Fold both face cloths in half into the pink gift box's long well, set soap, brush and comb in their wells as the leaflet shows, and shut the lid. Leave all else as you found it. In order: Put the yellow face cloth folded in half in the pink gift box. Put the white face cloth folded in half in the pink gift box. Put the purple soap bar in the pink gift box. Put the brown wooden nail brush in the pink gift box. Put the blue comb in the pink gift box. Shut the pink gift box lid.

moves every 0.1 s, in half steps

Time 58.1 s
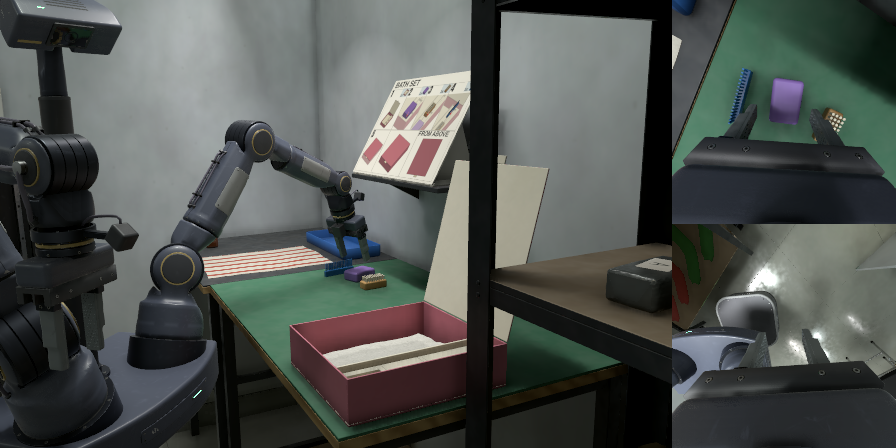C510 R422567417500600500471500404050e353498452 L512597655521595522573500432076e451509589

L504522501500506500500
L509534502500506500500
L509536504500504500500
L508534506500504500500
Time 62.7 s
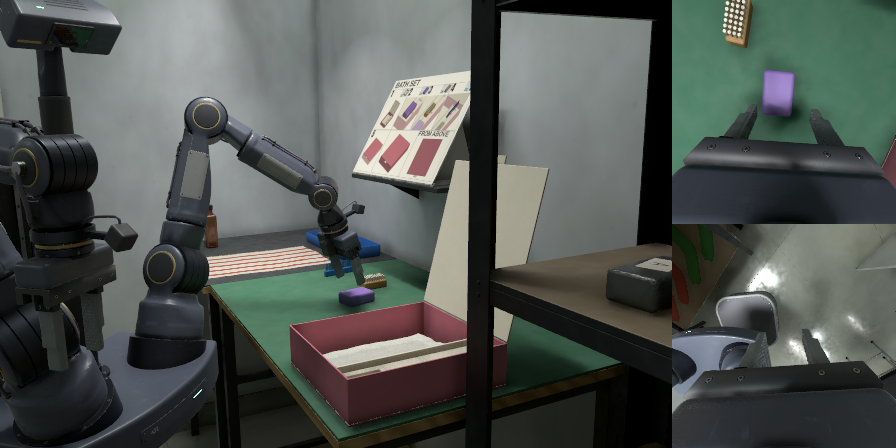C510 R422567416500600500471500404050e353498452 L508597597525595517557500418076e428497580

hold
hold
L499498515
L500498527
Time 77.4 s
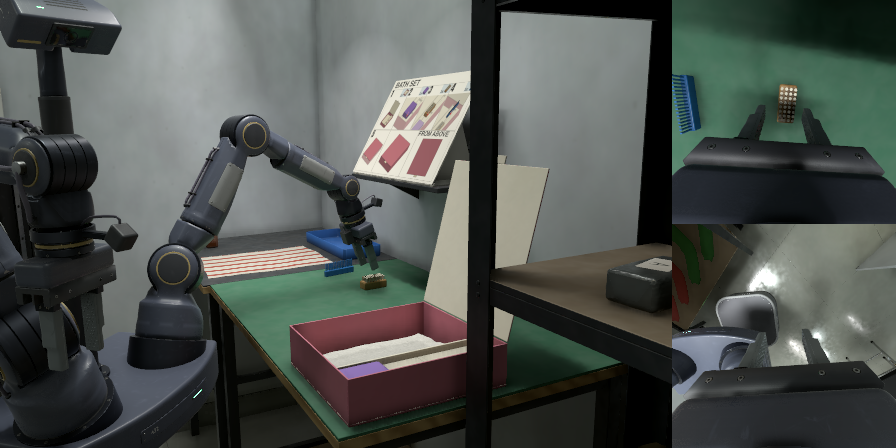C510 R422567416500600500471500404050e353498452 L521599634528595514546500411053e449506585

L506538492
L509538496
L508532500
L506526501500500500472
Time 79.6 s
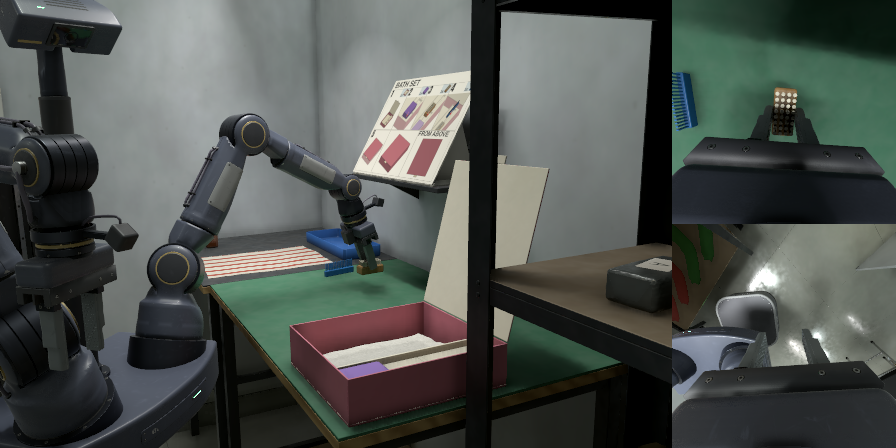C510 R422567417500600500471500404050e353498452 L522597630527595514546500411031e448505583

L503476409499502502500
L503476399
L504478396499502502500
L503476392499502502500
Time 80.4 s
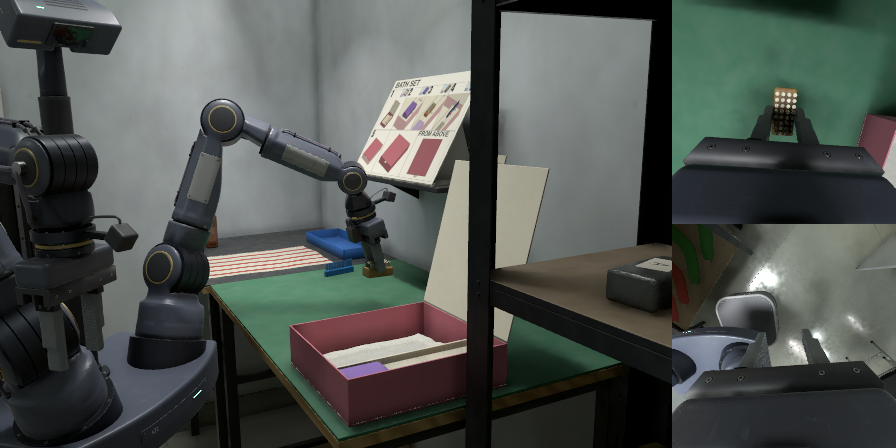C510 R422567416500600500471500404050e353498452 L524587586524596513544500410031e439498574

L505480392499502502500
L504482394499502502500
L504484396
L505484392497500503500
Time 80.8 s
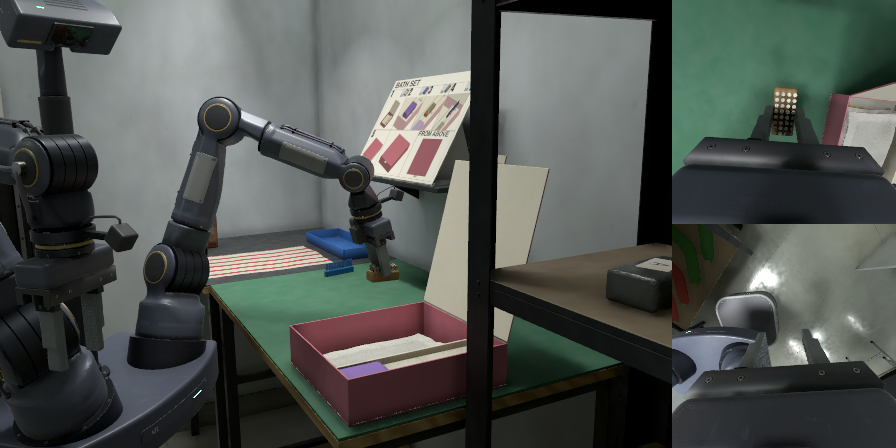C510 R422567416500600500471500404050e353498452 L526584562523597512543501410031e440498569

L504486394
L504490394499502502500e519502450
L504492394
L505492392499502502500
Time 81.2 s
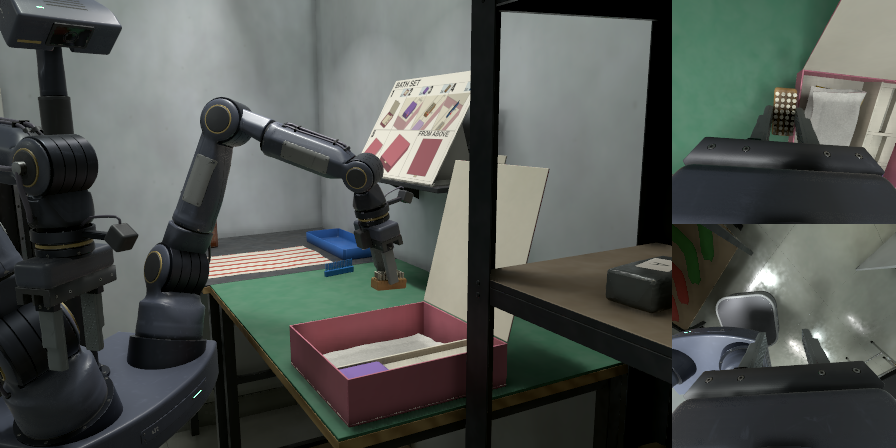C510 R422567416500600500471500404050e353498452 L527581539521597511543501410031e445498558

L504494394
L503496392497502503500
L504498394
L506498394498502500500
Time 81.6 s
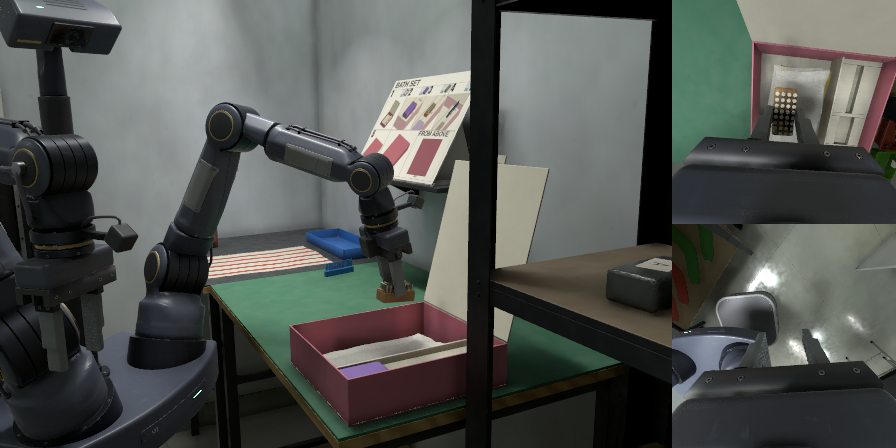C510 R422567416500600500471500404050e353498452 L528581515519598509542500409031e451501546

L506498394499502502500
L504498394
L504500396
L505504398498502500500
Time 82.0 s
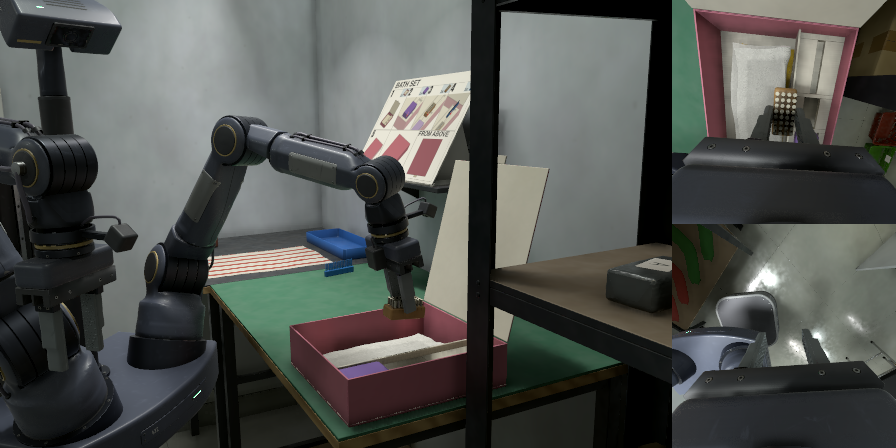C510 R422567416500600500471500404050e353498452 L530581491518598509541501409031e456508531

L503520419
L503536442
L501544469498500500500
L499546488
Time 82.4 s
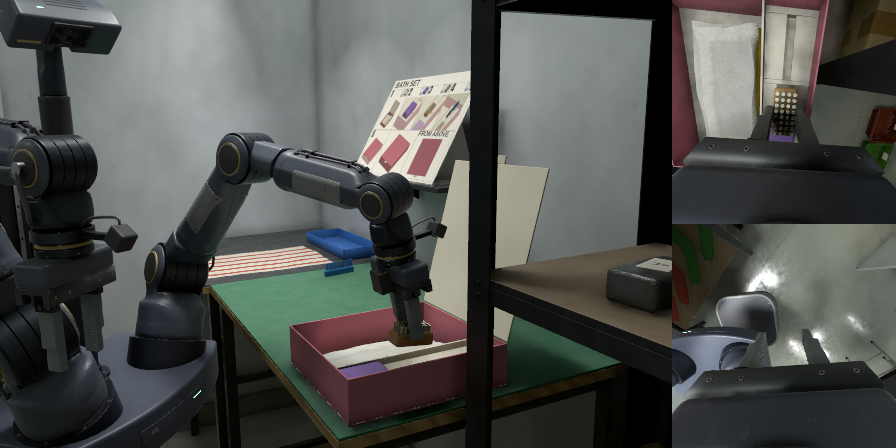C510 R422567416500600500471500404050e353498452 L530588478517598508541500409031e460515521

L500544500
L499538502
L499522502
hold
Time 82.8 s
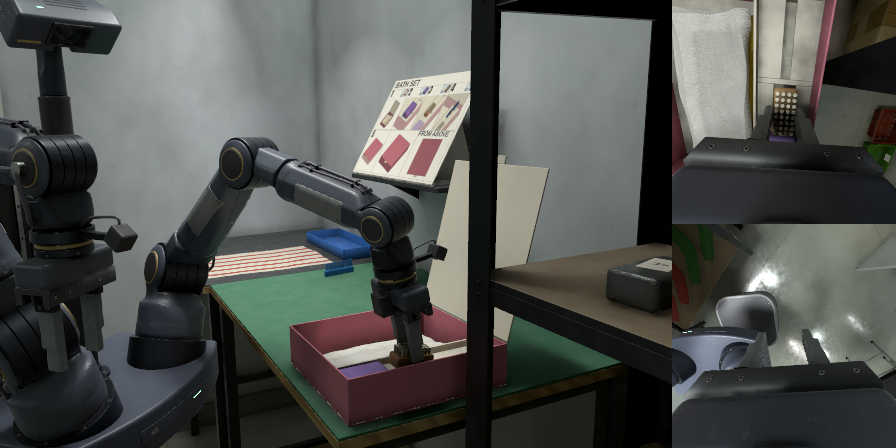C510 R422567416500600500471500404050e353498452 L530596477517598508541500409031e461517520

hold
L499498502
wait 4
L499498502
L499498504
hold
hold
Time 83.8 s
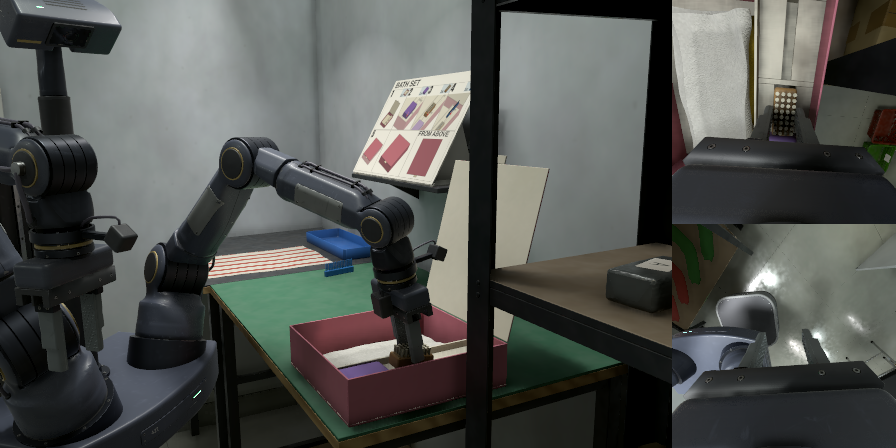C510 R422567416500600500471500404050e353498452 L530596478517598508541500409031e461517520

hold
L499500502
hold
L499502502
L499506502
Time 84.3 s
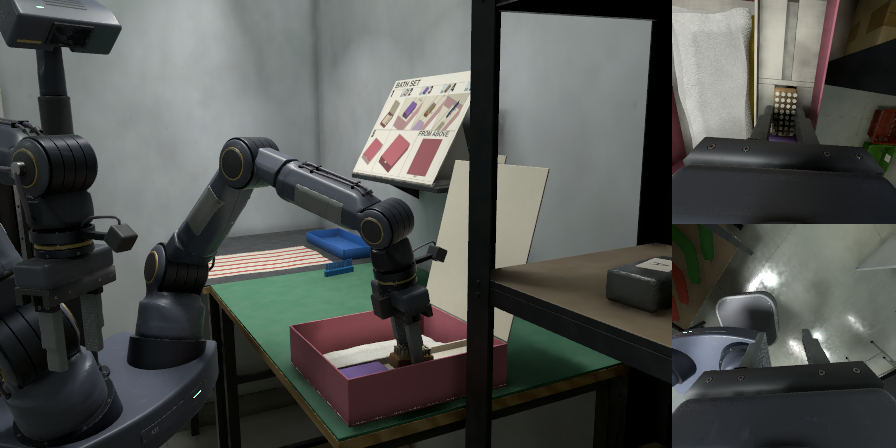C510 R422567416500600500471500404050e353498452 L530596478517598507541500409031e461517520

L499508502
L501508504
L503506503
L503504503
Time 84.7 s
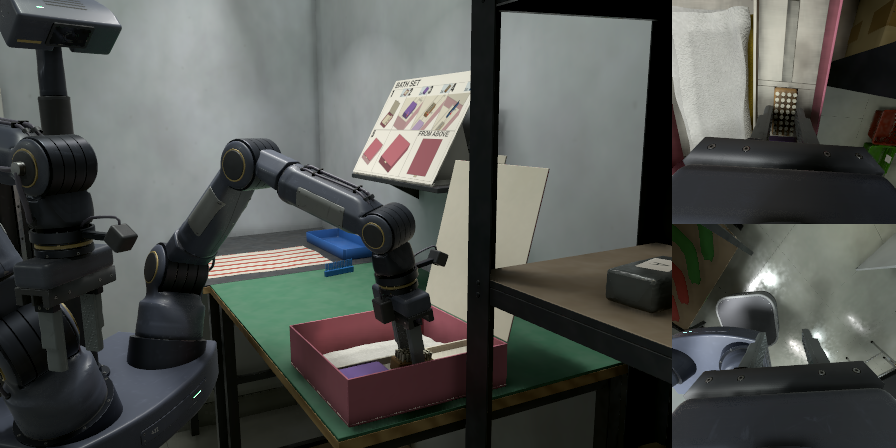C510 R422567416500600500471500404050e353498452 L531598478517598508541500409031e462517520

L503504503
L500504502503500495500
L499506502505500488500
L499508502505500486500
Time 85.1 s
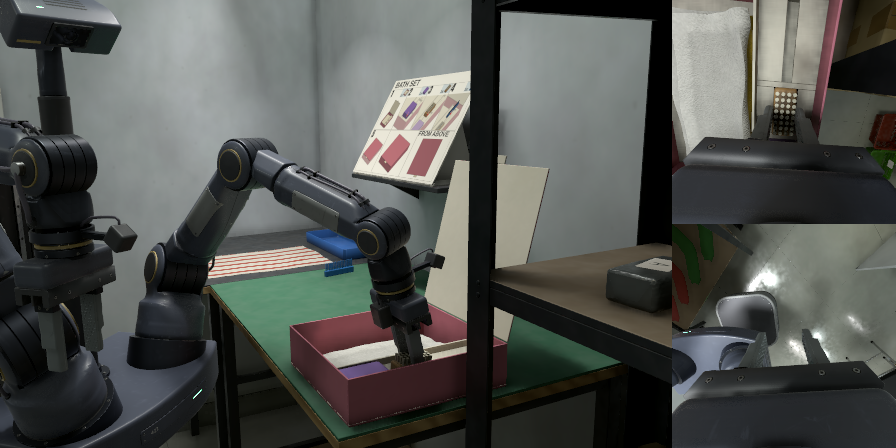C510 R422567416500600500471500404050e353498452 L531600478522597510541500409031e461517519

L499506502505500486500
L498506500504500491500
L498506500503500495500
hold
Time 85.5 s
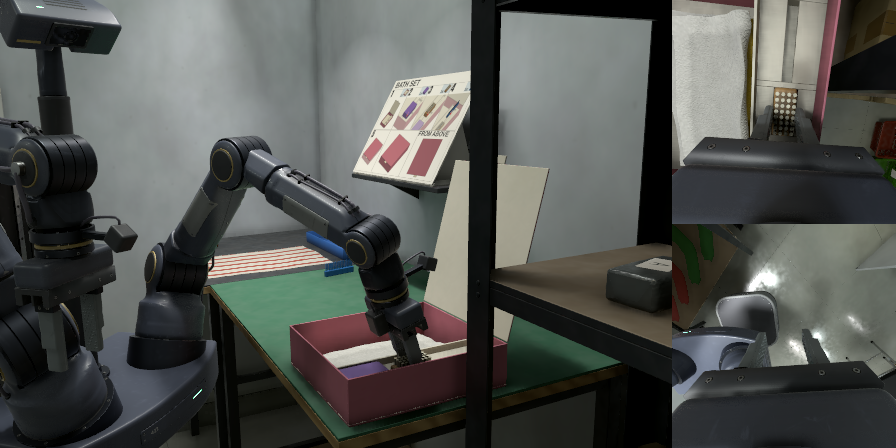C510 R422567416500600500471500404050e353498452 L531601478528595513541500409031e458516516

hold
L497502503500500500512
hold
hold
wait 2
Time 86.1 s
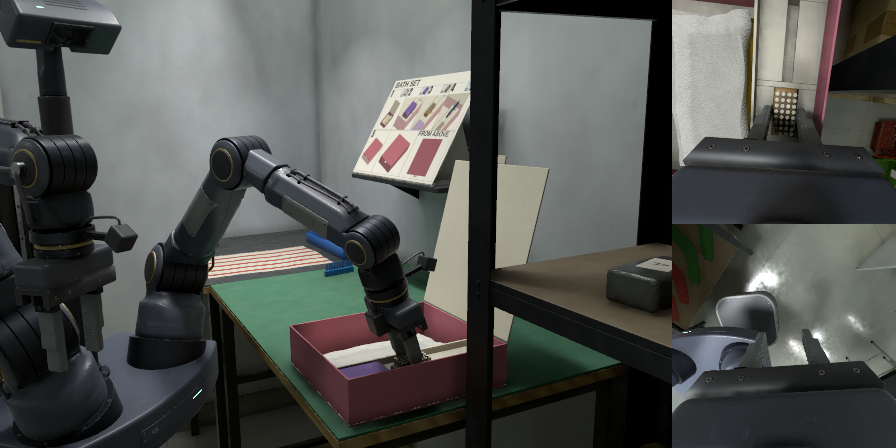C510 R422567416500600500471500404050e353498452 L531601478528595512541500409043e457516516

L499500502
hold
hold
L499466502
L499430504
